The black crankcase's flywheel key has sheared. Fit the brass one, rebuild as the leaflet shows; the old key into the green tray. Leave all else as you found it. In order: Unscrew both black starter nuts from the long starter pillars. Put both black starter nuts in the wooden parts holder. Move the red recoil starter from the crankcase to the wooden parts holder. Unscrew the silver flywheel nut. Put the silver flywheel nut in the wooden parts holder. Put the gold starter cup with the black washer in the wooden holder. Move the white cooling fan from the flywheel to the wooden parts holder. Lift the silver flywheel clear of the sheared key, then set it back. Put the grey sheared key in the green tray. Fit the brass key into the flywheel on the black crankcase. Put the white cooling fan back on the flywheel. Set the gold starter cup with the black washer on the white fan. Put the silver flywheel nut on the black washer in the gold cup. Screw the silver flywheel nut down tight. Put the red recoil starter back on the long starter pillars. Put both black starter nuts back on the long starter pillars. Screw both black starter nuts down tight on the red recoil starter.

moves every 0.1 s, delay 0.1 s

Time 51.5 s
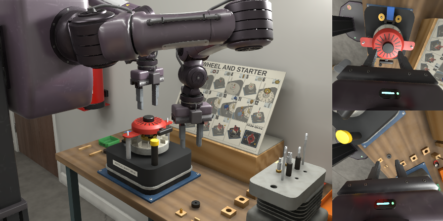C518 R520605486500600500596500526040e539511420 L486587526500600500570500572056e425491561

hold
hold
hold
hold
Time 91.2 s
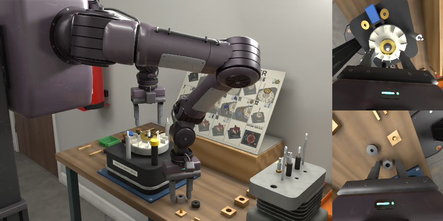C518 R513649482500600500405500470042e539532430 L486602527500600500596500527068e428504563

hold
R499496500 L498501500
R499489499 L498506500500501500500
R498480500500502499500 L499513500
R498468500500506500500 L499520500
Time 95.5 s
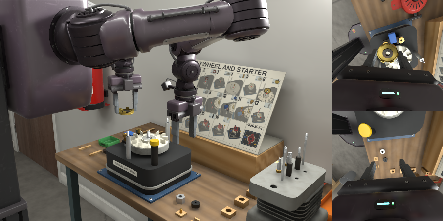C518 R512601495500600500570500571066e538505432 L460596542500600500590500544057e401496574

R462494544e488495558 L471516517500494500500
R461497544e481492558 L477517512500495500500e480517507
R462500543e477491555 L482517509500495500500
R465505540501500500500e476500549 L485517506500496500500
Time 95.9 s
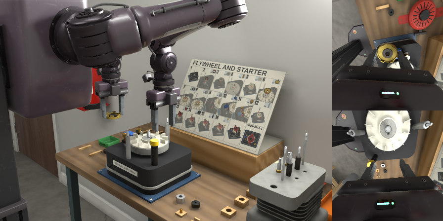C518 R495599516501600499570500571066e530501458 L450603548500600500586500552057e390502577

R469511534e478509541 L488517505501497500500
R480513522 L490517505501496500500
R490512510 L492516504500496500500
R497507502 L492516503500497500500
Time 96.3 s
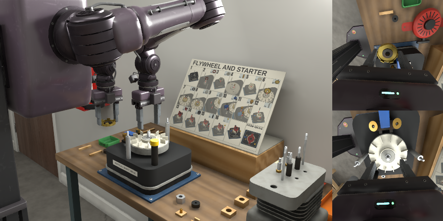C518 R485605527500600499570500571066e523505471 L445611551500600500583500556057e386507578

R500502499 L494517502500497500500
L494517502500497500500
L494517502500497500500
L495517502501497500500e500515501
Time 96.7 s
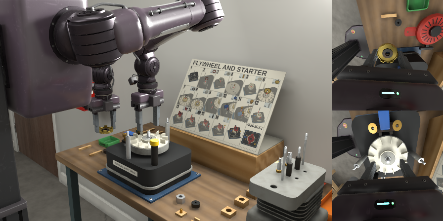C518 R485606527500600500570500571066e523505471 L442619552500600500580500560057e385511579

L495517501501496500500
L497517501500496500500e500516501
L498517500500497500500e499517501
L498517500500497500500e499515501
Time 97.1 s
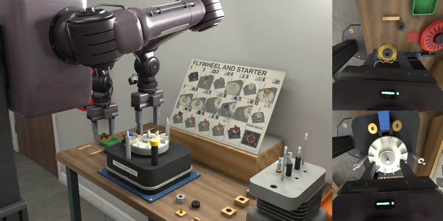C518 R485605527500600500570500571066e523505471 L441628553500600500577500564057e384519579

L498517500500497500500
L498516500500497500500
L498517499500497500500
L499517499500497500500
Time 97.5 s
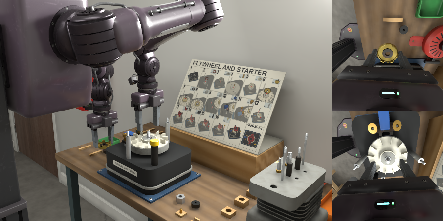C518 R485606527500600500570500571066e523505471 L440636554500600500573501568057e385524579

L500517499501497500500
L499517499501498500500
L500517499500498499500
L500517499
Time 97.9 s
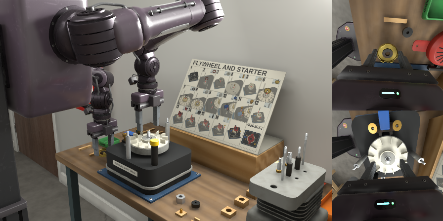C518 R485606527500600500570500571066e523505471 L440644554500600500571500571057e387528578

L499516498500500500500
L500513499
L500509499
L500504498
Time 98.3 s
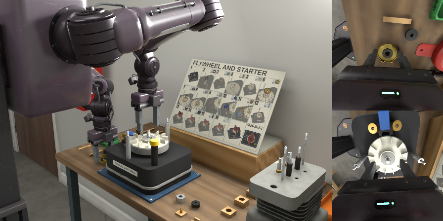C518 R485606527500600500570500571066e523505471 L440650554500600500571500571057e388532578

hold
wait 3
R502500497
hold
hold
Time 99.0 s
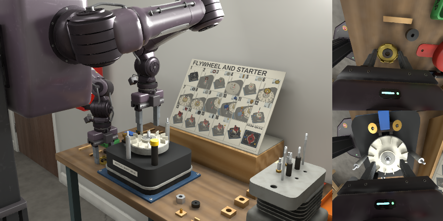C518 R486606526500600500570500571066e523505471 L440651554500600500571500571057e388532578

hold
L500499499
hold
hold
hold
L500499499500500500511
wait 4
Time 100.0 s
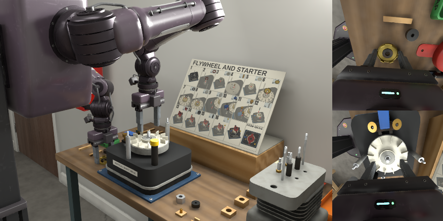C518 R486606526500600500570500571066e523505471 L440650554500600500571500571065e388532578

hold
R500501499 L500497499
R500506499 L500491499
R500512498 L499483498500501500500
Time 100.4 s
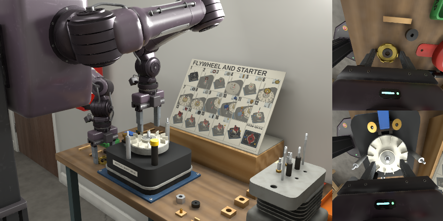C518 R486607527500600500570500571066e523506471 L440649554500600500571500571068e388531578

R500519498 L499474498500503500500
R500522499 L500467499500510500460
R500518499 L501464500500525500460
R500511499500500500480 L501463502500539500460e498473501
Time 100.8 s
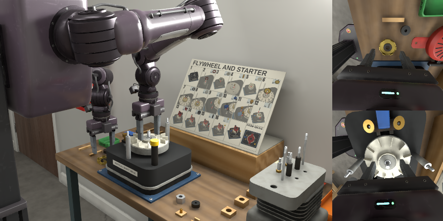C518 R486615527500600500570500571066e523511473 L440636554500600500583500555068e384524579

R500504498 L501462503500547500500
R500500498 L502461505501549500460
L503460507501550500474e490483499
L503461509500549501500
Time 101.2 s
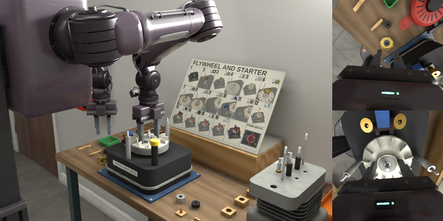C518 R486617526500600500570500571055e523512473 L441618557501600500599499485022e380513579

L503465510500545501500
L504471510500538500500
L503480507500526500500
L501489503500515500500
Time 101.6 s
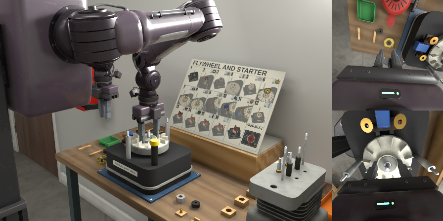C518 R486617526500600499570500571055e523512473 L442606562500600500575500434021e377507578

L500495501
L500499499500502500500
hold
hold
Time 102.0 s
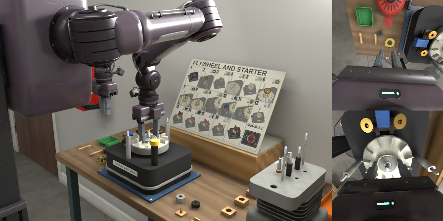C518 R486617526500600499570500571055e523512473 L442605562500600500571499429021e376506578

hold
hold
L501499497
hold
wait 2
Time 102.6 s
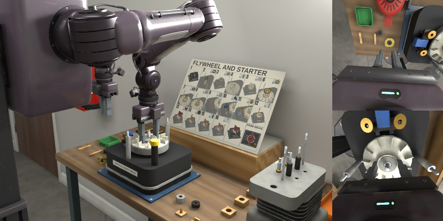C518 R486617526500600499570500571055e523512473 L443605562500600500571499430021e377506578

R500497499503500498500
R500495499506500495500
R500494499505500495500
hold
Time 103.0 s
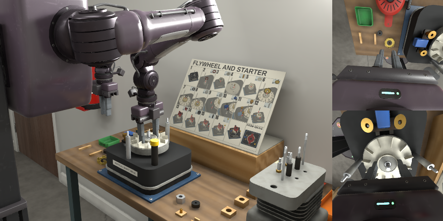C518 R486616526505600504570494571055e523511472 L443605562500600500571499430021e377506578

R500496499497500504500
R500496499491500509500
R500495499492500508500
R500496499497500504500
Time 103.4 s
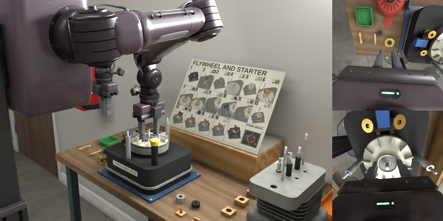C518 R486615527496600495570506571055e523512473 L443605562500600500571499430021e377506578

R500496498504500497500
R500496498509500491500e500492498
R500497499508500491500 Le505497499
R500498499504500496500
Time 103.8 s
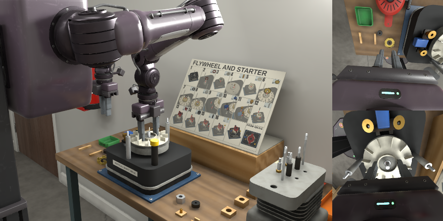C518 R486614527504600504570494571055e523509472 L442605562500600500571499430021e377506578

R500498499499500502500
R500498499495500505500
R500495498496500504500
R500493498
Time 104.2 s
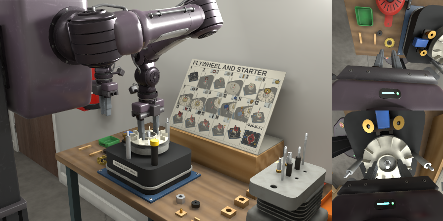C518 R486613527500600500570500571055e523509472 L443605562500600500571499430021e377505578

hold
R499498498
hold
hold
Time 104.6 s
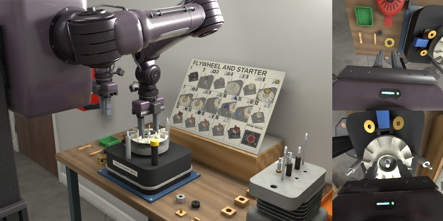C518 R486612527500600500570500571055e523509472 L442605562500600500571499430021e377505578

hold
R500492498
R500483498
R500475498
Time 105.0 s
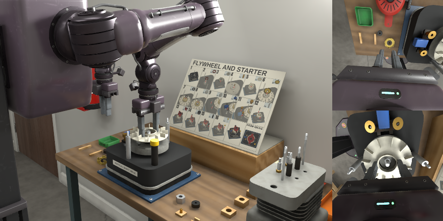C518 R486609526500600500570500571055e523507471 L443605562500600500571499430021e377505578

R502471497
R511470493
R522471489
R534471483e513480470
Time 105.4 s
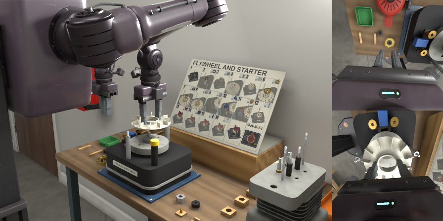C518 R491596524500600500570500571055e526500464 L442605562500600500571499430021e377505578

R543471478e510472465
R547475475e509475461
R549482474e509487462
R550494474e510498466
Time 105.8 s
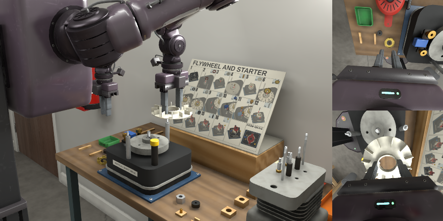C518 R511586514500600500570500571055e531491447 L443605562500600500571499430021e377505578

R550506475e510505471
R546521477e510515479
R540534480e510522486
R531544484500500500500e508525495
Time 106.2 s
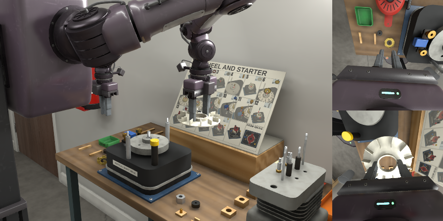C518 R532594505500600500570500571055e536496436 L443605562500600500571500430021e377505578

R523550488e506525502
R516554491e505529508
R510555494e504533511
R506554496e503537510
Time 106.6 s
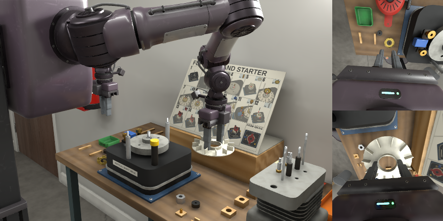C518 R540618500499600499570501571055e538509437 L443605562500600500571499430021e377505578

R503550497e501537510 Le503499500
R501543498 Le503502500
R499537500
R499533500
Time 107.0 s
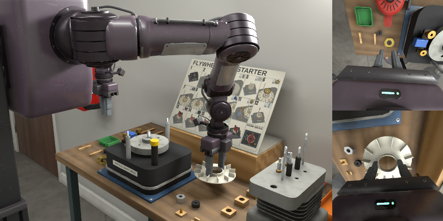C518 R541638500499600500570501571055e538522441 L443605561500600500571500430021e377505578

R499530499
R499521499
R499511499
R499504500
